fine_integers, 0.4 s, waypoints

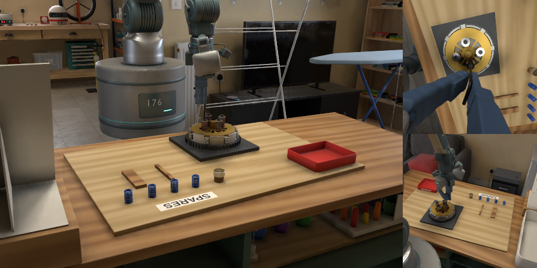R 486 -8 159, 0 0 -100, 88 -47 0, 4. Base. Camera 1462 -563 431, -82 47 -32, 49 87 1
48553,-800,15933,26920,16146,2,377,0,0,0

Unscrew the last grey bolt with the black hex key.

48807,-889,15815,24988,19008,-16,1,7,-4,-8
